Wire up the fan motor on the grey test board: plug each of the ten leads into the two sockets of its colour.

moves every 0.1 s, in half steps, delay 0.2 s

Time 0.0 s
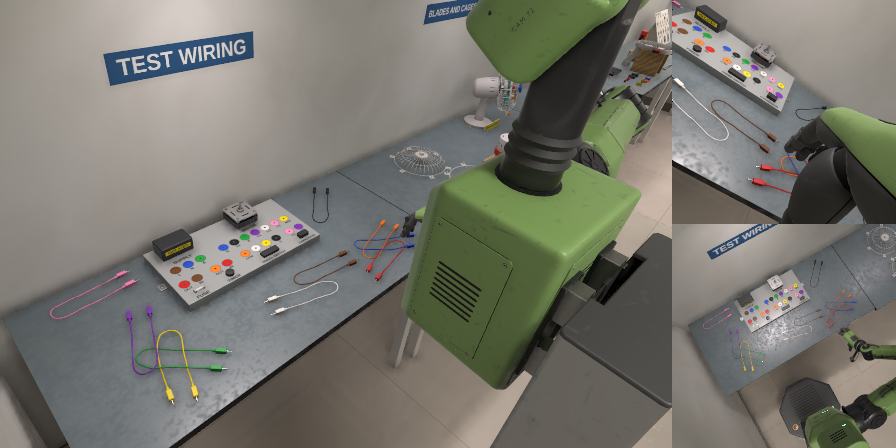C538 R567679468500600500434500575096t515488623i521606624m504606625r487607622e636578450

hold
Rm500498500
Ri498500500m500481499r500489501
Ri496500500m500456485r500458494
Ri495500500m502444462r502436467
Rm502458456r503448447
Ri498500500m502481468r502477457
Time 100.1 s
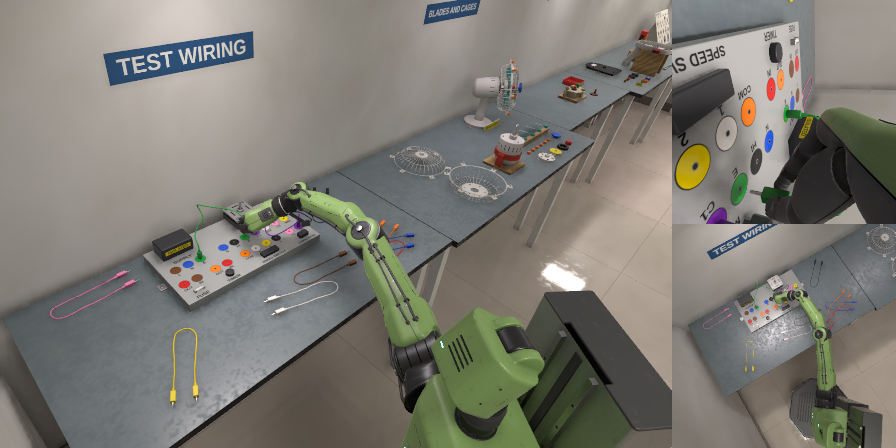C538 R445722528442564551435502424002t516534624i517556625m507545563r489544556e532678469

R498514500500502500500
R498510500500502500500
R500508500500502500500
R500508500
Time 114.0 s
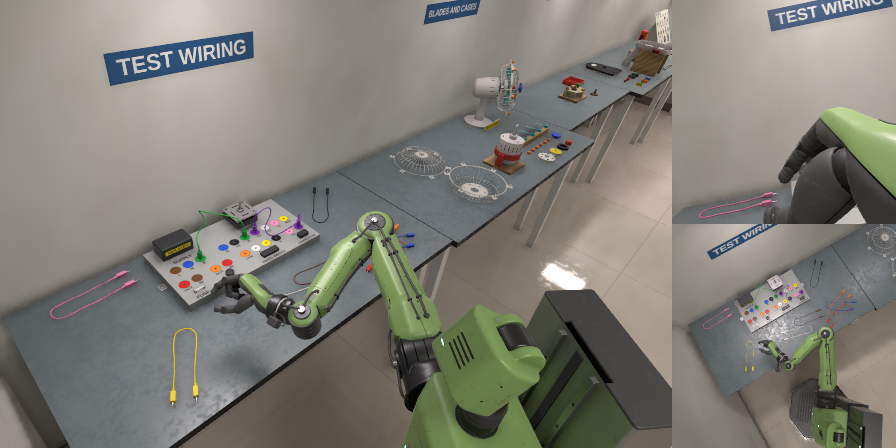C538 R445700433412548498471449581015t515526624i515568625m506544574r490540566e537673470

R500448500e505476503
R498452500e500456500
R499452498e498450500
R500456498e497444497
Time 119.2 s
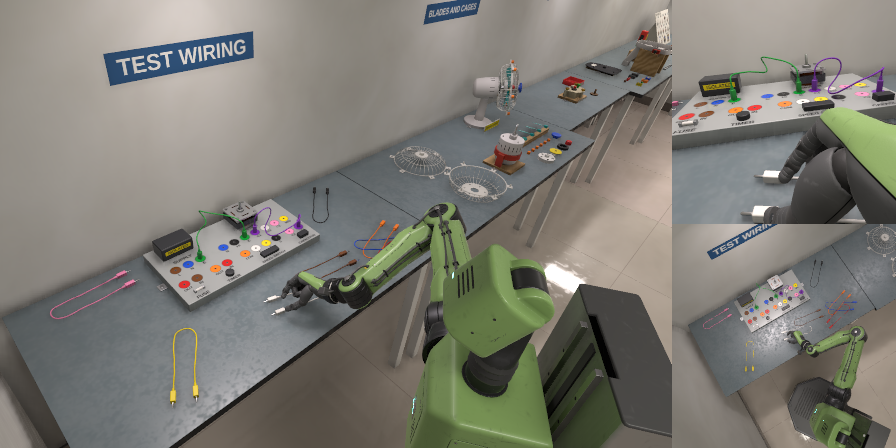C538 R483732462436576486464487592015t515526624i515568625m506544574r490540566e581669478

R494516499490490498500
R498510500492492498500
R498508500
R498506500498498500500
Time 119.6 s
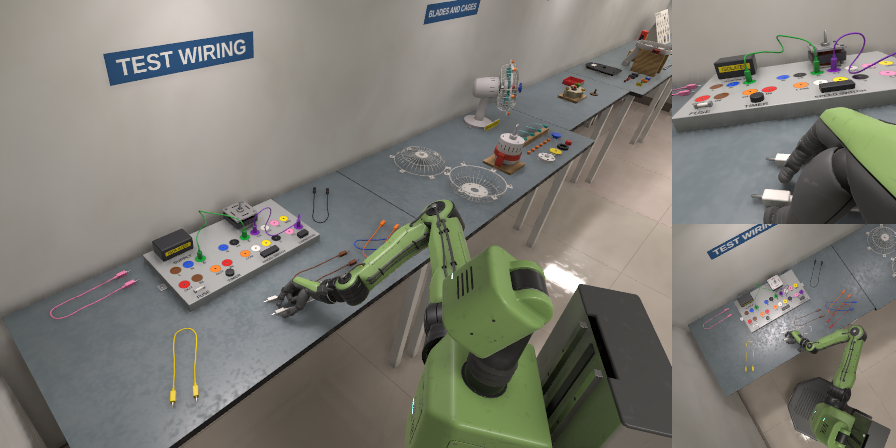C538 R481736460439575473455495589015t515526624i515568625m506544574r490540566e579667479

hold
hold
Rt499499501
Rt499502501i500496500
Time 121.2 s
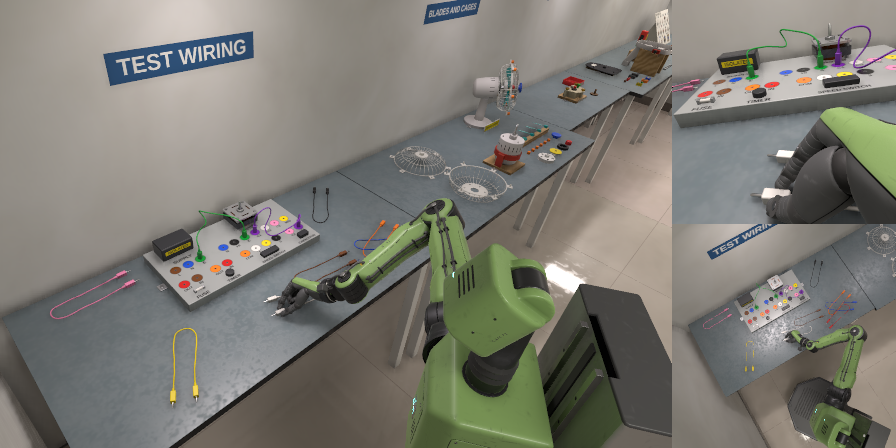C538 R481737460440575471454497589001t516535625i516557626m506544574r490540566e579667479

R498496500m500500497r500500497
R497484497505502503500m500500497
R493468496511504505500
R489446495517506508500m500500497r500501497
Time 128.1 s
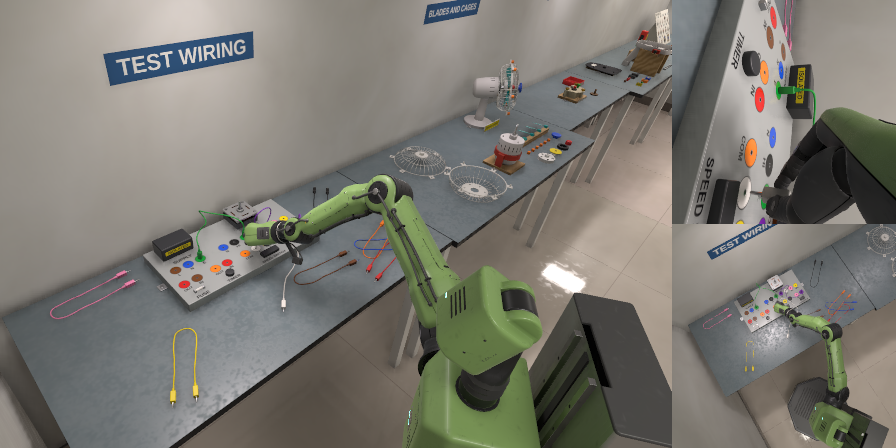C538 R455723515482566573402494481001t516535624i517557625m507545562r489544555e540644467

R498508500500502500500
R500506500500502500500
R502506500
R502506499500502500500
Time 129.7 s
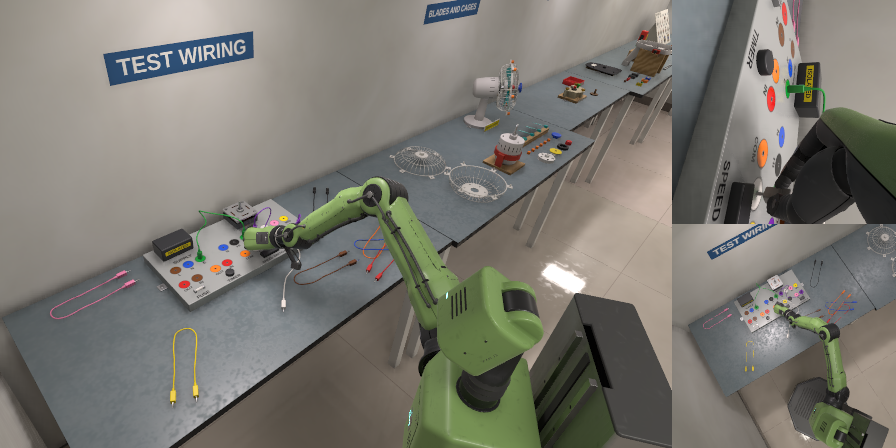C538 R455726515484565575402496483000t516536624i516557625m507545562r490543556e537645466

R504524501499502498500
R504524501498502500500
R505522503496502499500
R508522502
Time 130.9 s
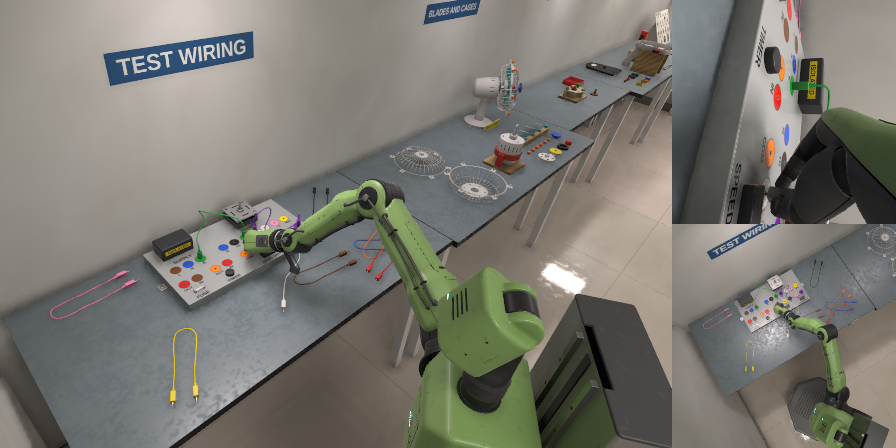C538 R455728515486564576401495486000t513537624i516558625m507545562r490543556e534646466

R500500500t500498500i500502500
R500492502498498500500t500497500i500503500
R499482504500496500500
R499474504500496502500
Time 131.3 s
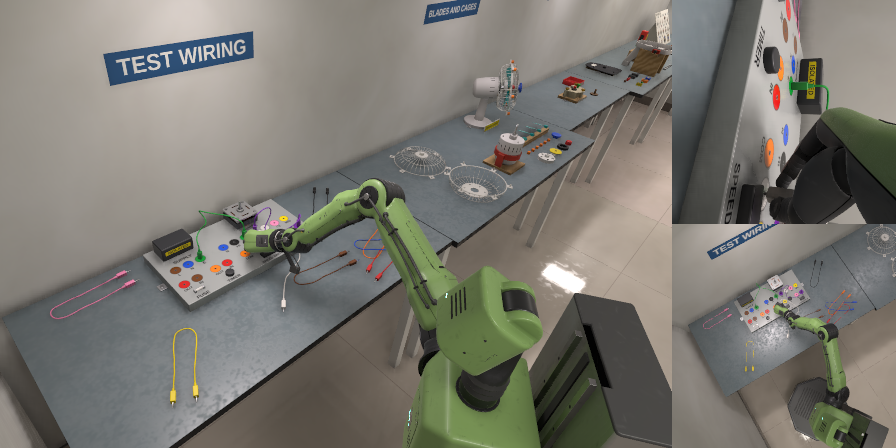C538 R455728515485564575401495486003t513535624i516560626m507545562r490543556e535646466

R499476504500496502500t500499500m500500502r500499502
R500484502t501499500m500497504r500499505
Rt502498501m500499505r500499505
Rm500499508r500499506
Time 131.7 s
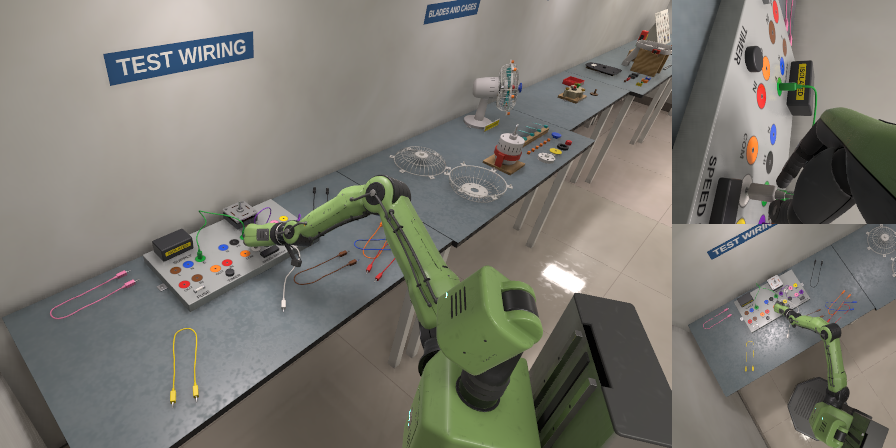C538 R455723516483564575402494483005t513533624i516562626m507545563r490542557e538644467

Rr500499505
Rt500504500i500495500m500500506r500499505
R498498500t500506500
R498498501500498500500t500506500i500494500
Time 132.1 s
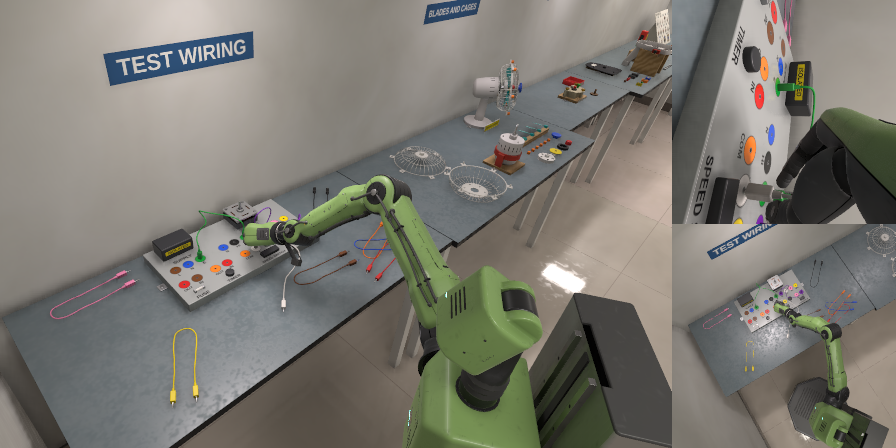C538 R455723516483564575402494483006t515531625i516562626m507543571r490541564e539644467

Rt500505500i501494500
Rt500505500i501494500
R500500500500500500500t500502499
Rt501512496i502488495m500500499r500500498
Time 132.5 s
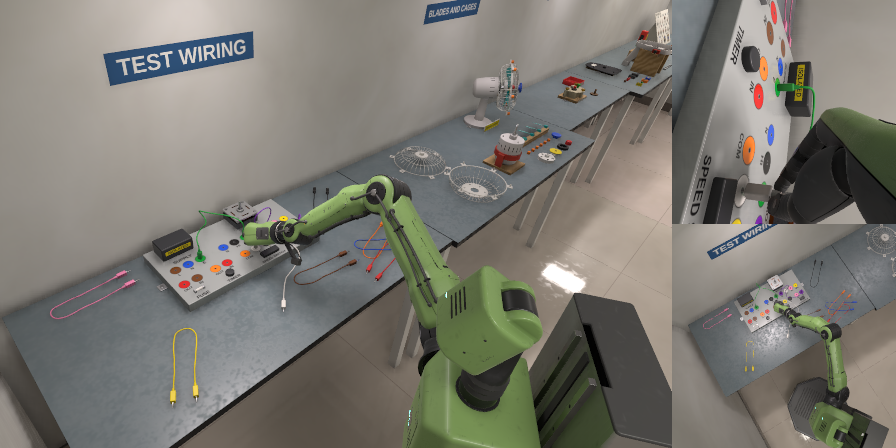C538 R455723516482564575402494482000t515537625i516556626m507543574r490540566e539644467

R500502500t503525490i505475489m500500497r500500497
R502506500t504532486i506470484
R502510500500502500500i506470485m500500497r500500497
R502516500i506470485m500500497r500500497
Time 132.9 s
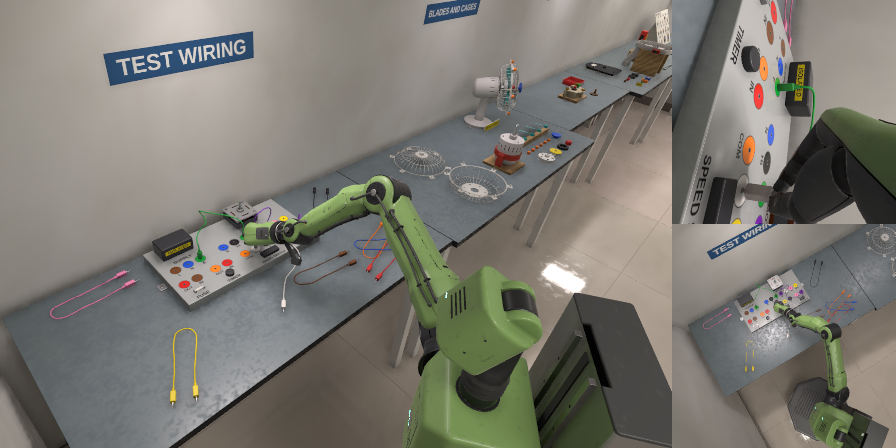C538 R455723516483564575402494482000t515539625i516554626m507544572r490540564e539644467

R502520500499502498500m500500497
R503524503499502498500m500500497r500501497
R503528503497502497500
R502530500497502497500m500500497r500501497
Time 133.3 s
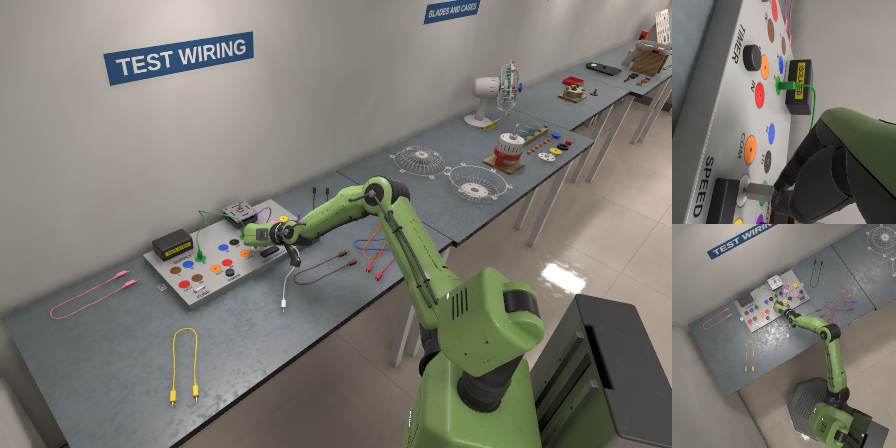C538 R455723516484563576402494484000t513540624i516555626m507544568r490541561e537644466

R503532503497502497500
R507532504m500500497r500501497
R507532504
R505532503
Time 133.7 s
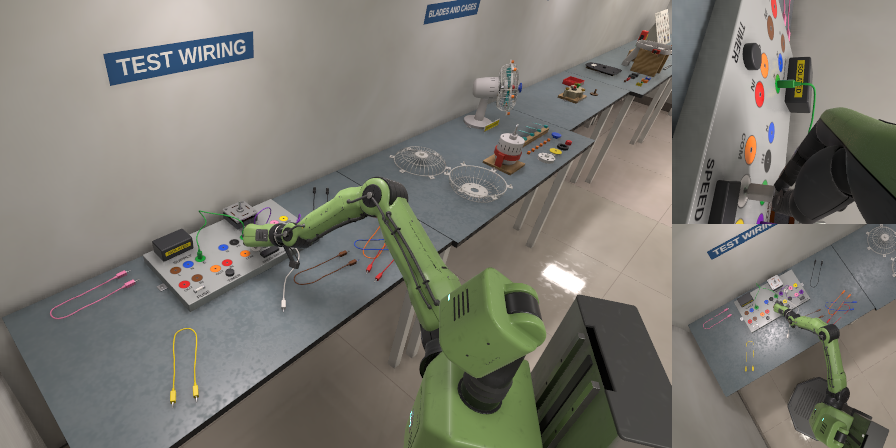C538 R455723516484563576401493486000t512540624i516555626m507544565r490542558e536645466

Rt506528487m500501499r500501499
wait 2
R506532501
R506532500
R507534498
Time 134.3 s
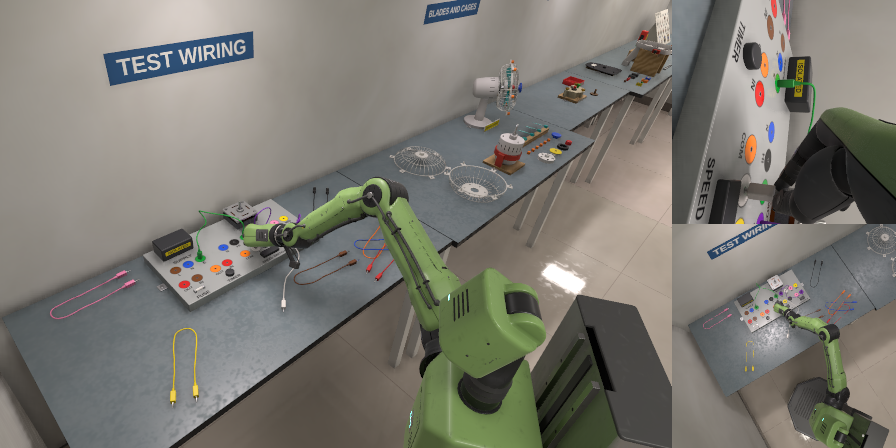C538 R455723516484563576401493486000t512541624i516555626m507545563r490543555e536645466

R506528501
R505530503
R505530505495500495500
hold
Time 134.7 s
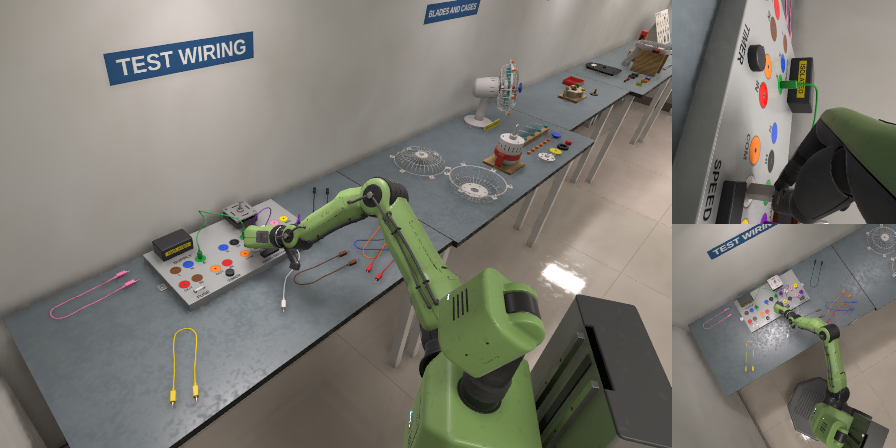C538 R455724516484563576401493486000t512541624i516555626m507545563r490543555e536645466

R503530503
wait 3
R502516500499500498500t506525489i506472487r500500501
R500504500500498500500t504510495i502487494m500500502r500498504
R500502500t503492500i500505499m500499507r501496507
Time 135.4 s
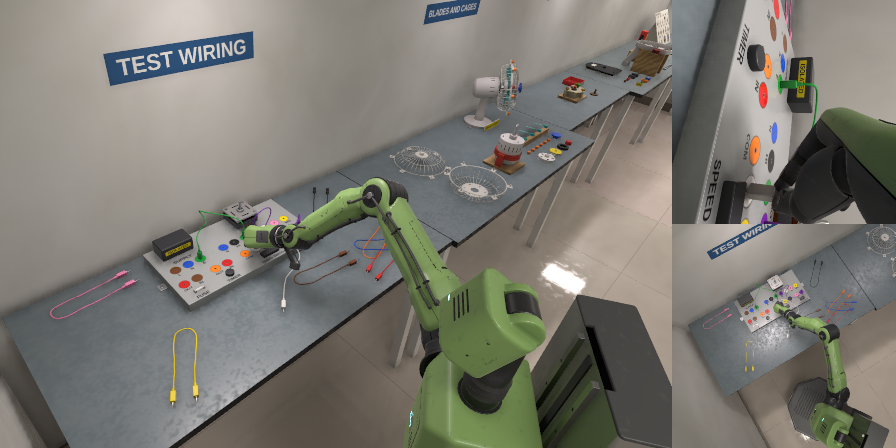C538 R455724516484563576401493486000t512541624i516555626m507545563r490543555e536645466

R502502500t502487500i499512499r500498507
Rt502486500i499514499r500499506
R501496496500500502500m500500502r500500504
R505482481501498504500t500496500i499504500m499500502
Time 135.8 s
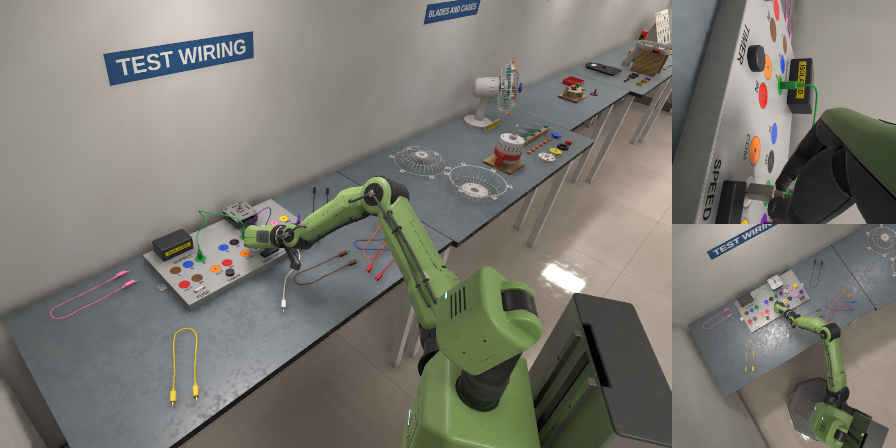C538 R455724516484563576401493485006t515532624i516562625m507544570r490540563e538644466

R509466463498494508500t500500501i500500501
R510450453485496519500m500500502
R509444455472502528500t500501500i500498500m500500502
R513462481467504527500m500500502
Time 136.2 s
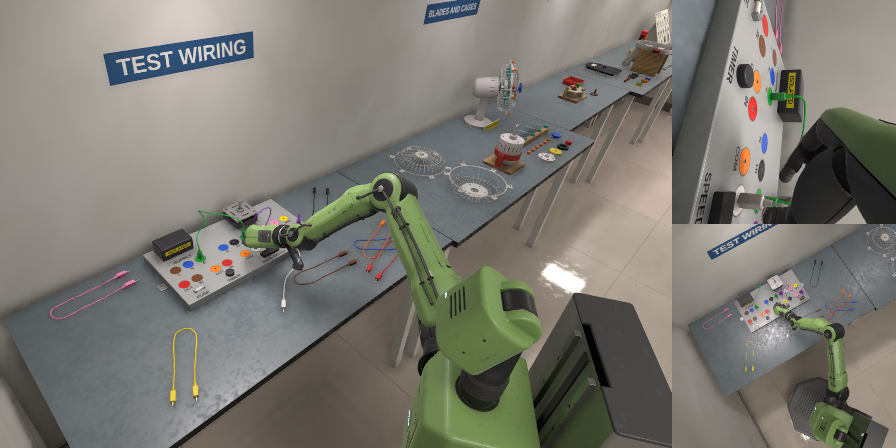C538 R456719510479564574402487483016t515525625i515569626m506543571r490540566e542642468

R517484508464502520500m500500502
R518496525461502517500
R519500530459502517500
R521500530461502517500
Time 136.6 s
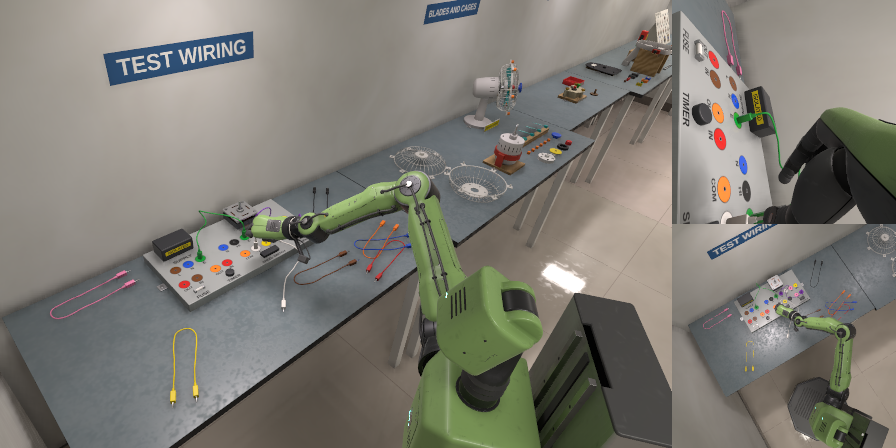C538 R459713507468576557406466491014t515526624i515567625m506543574r490540566e557644472

R521502530463502516500
R521504530464500512500
R521504530467500508500
R523504531469500507500
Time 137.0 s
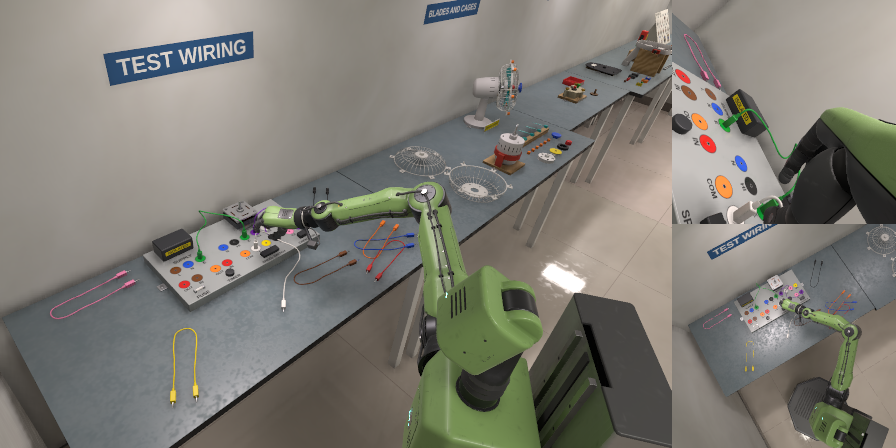C538 R463714513459585533411455505014t515526624i515567625m506543574r490540566e568654476

R528504530470500505500
R531506532471502501500
R535506533474502498500
R537508532475504494500
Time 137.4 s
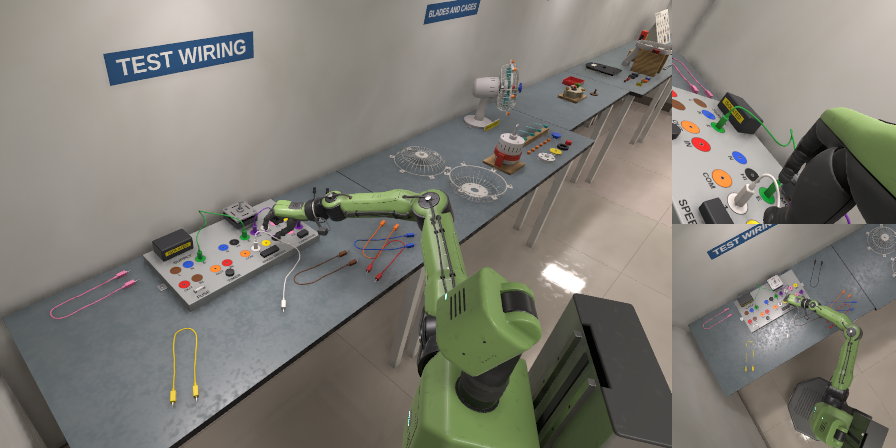C538 R468715519454588512413453516014t515526624i515567625m506543574r490540566e571660478

R539510534476506490500
R534510531481508487500
R526510527486508488500
R515506516494504492500
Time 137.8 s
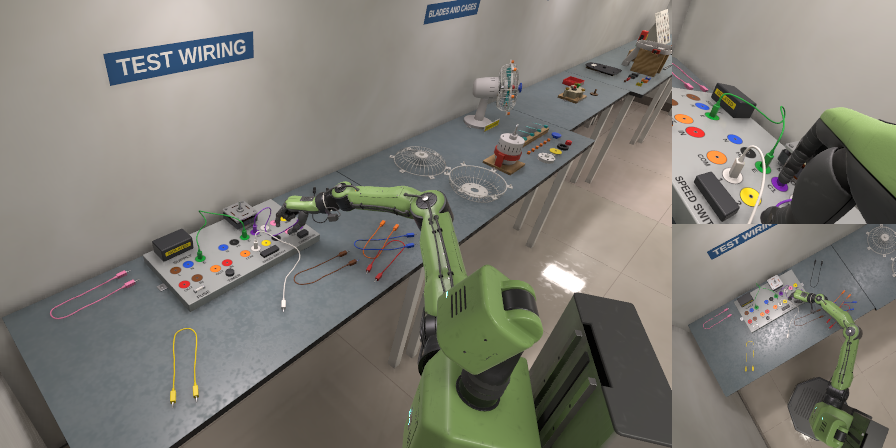C538 R477717526459591496412462527014t515526624i515567625m506543574r490540566e571661478

hold
hold
hold
hold
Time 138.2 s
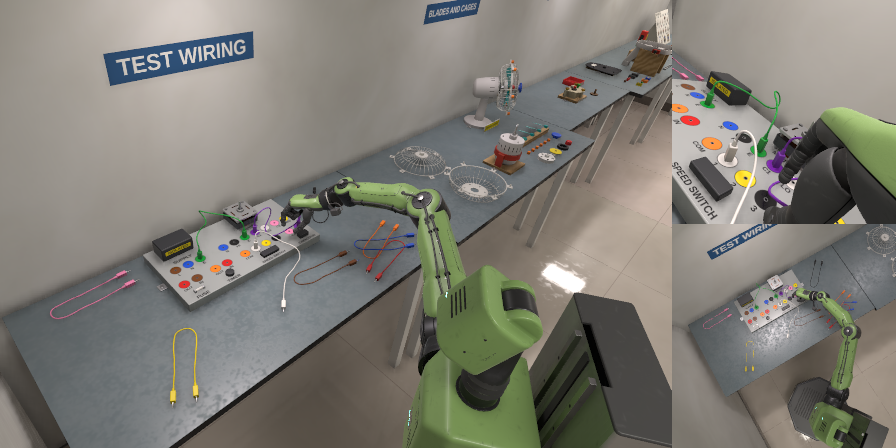C538 R480718528463593493411467531014t515526624i515567625m506543574r490540566e568660478

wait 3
Rt508510501i503507500m499496497r500495498
Rt510521494i503512501
Rt509526490i503512501m499496497
Rt505526488i503512501m500497496r500497501
R500500502t503523485i503512500m500498497
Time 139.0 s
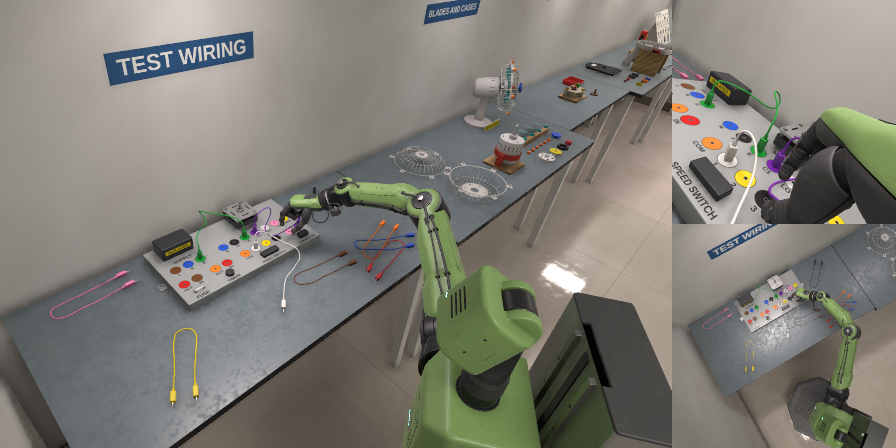C538 R480718528464593493411467531007t521535624i517573626m506540572r490536565e568660478

Rt502521483i502512500
Rt502519483i501512499
Rt502515485i501512498
Rt502512488i501511498
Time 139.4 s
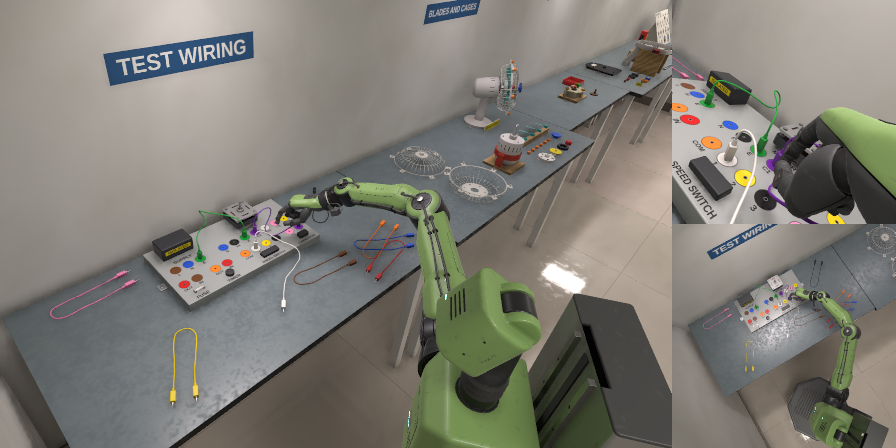C538 R480718528464593493411467531000t527566607i521589626m506537569r490533565e568660478

Rt501507491i501508498
Ri500506499
R500500498i500505499
R500504498t500501498
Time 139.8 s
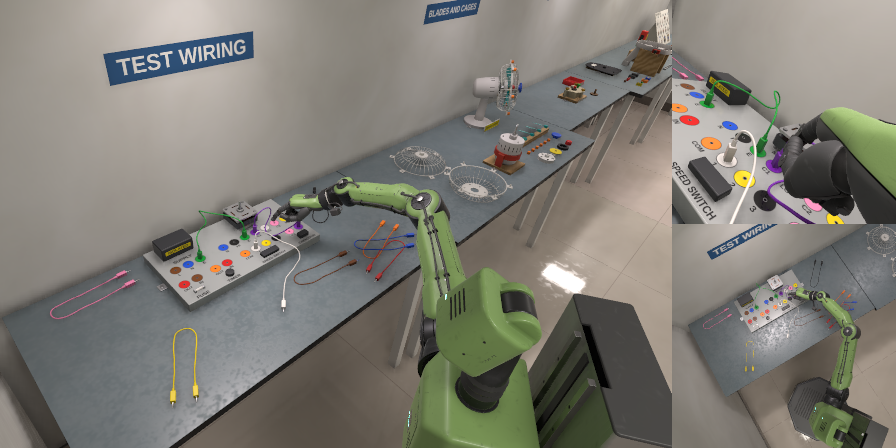C538 R480718528464593493411467531000t529582590i522603624m506537568r490533566e568660478

R500524498501504494500i500505498
R501544496505506489500i500505498
R494544499510508486500
R489538503515508483500
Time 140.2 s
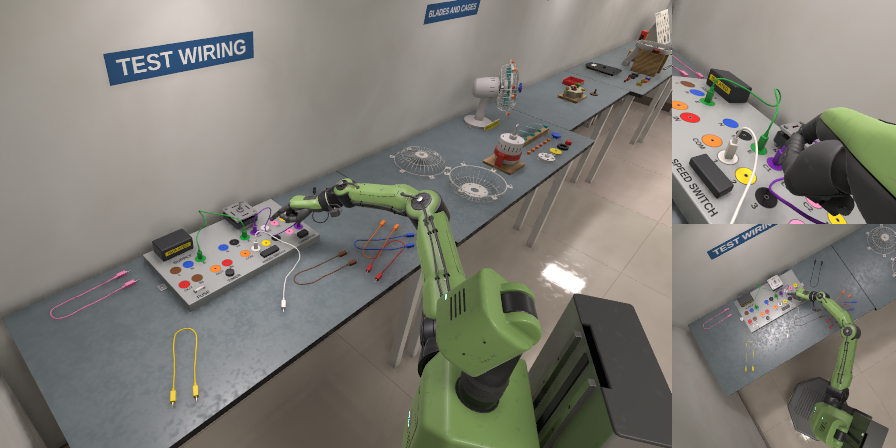C538 R480720528465593494411469532000t529583589i522609623m506537568r490533566e568660478

R484532506516506483500
R484530506518504484500
R488526507516504485500
R490520506514504487500
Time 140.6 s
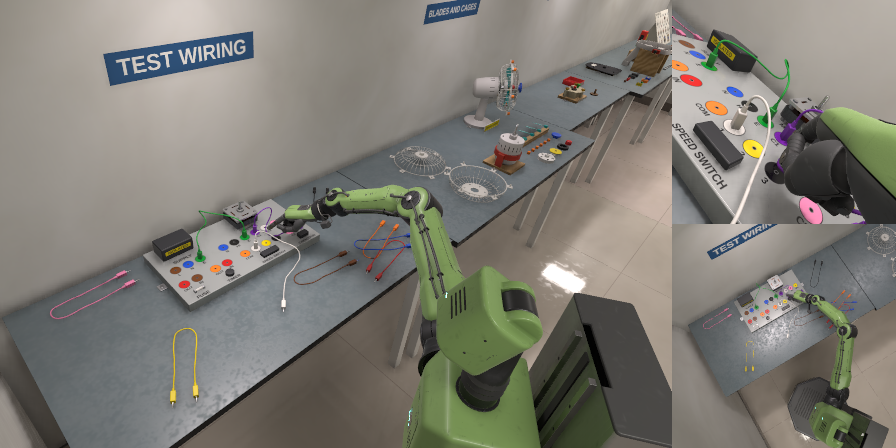C538 R478729529476597504409476534000t529583588i522614621m506537568r490533565e561658477

R493516504511502490500
R495512503508500494500
R503512505502502499500
R508512510
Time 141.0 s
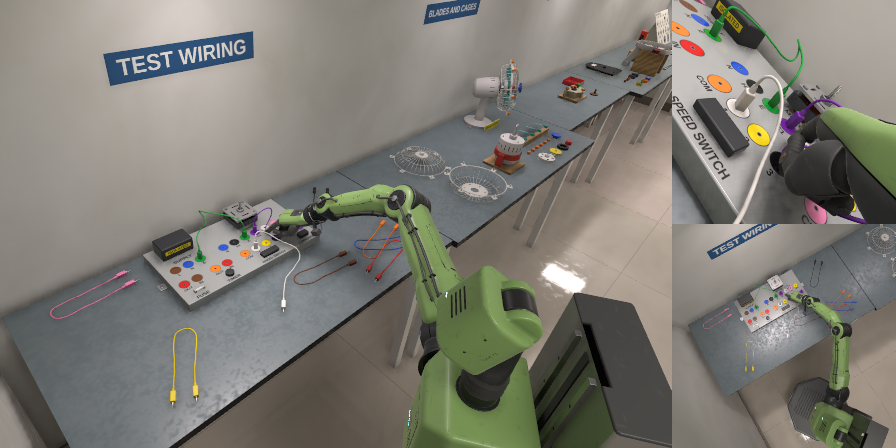C538 R476734531486598515408481534000t529583588i521614621m506537568r490533565e554656475

R513510515496504499500
R514510518496506501500
R515510514493508502500
R516508512489510503500
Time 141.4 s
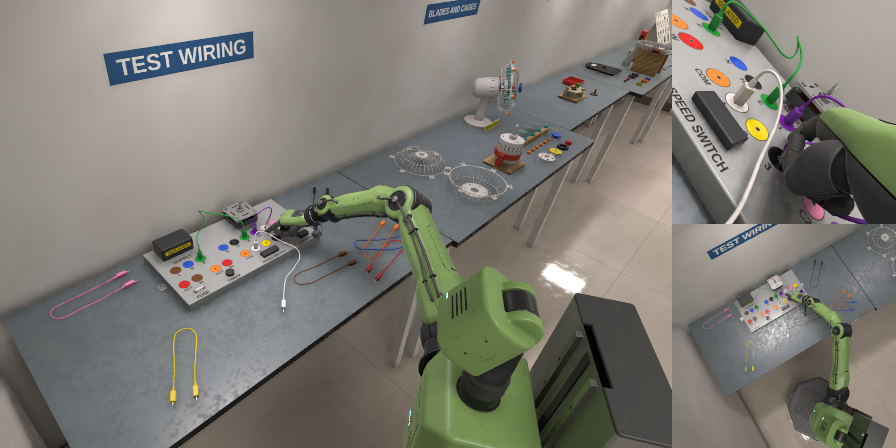C538 R478734532485598517408480535000t529583588i523617619m506537568r490533565e555657476

R512508509489510501500
R509508504489510501500
R507506504487510501500
R507506504487510501500
